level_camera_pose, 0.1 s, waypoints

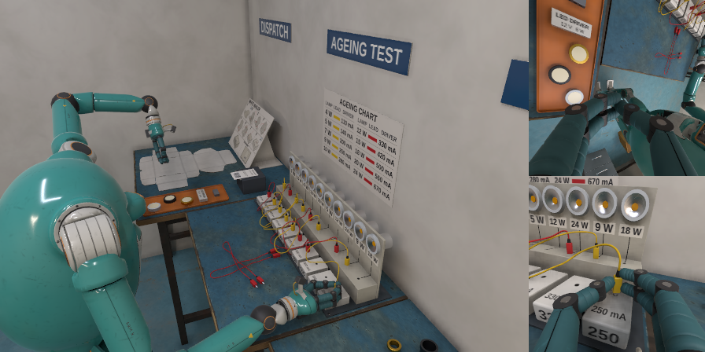R 173 763 794, 86 3 51, 51 -17 -84, 6, tips 0 -11 144, 12 12 145, -12 12 146. L -426 594 1351, 24 86 -45, 41 -51 -75, 0, tips 0 5 144, 12 -3 146, -12 -3 146. Base. Camera 824, -2 45 89, 100 3 0
R543691448586503551551483416006t500500500i500500500m500500500 L393648588524586455541449425000t500500500i500500500m500500500 B500500500

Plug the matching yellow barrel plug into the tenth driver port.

R543694448586504551551483416000t500510496i500493497m500491497 L394648588525586455541449424000t500499500m500500499
